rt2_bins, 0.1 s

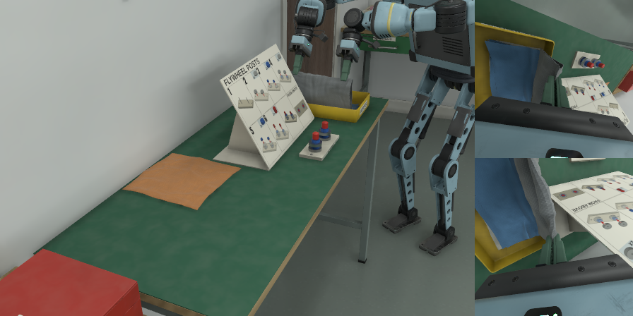R 693 -149 147, 45 24 -86, 75 42 51, 2. L 608 11 146, 46 25 -86, 75 41 52, 2. Base. Camera 1863 1212 721, -49 -74 -46, -82 57 -4

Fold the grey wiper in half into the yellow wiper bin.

0 125 126 125 128 128 128 248 125 126 124 127 129 128 248 128 128 128
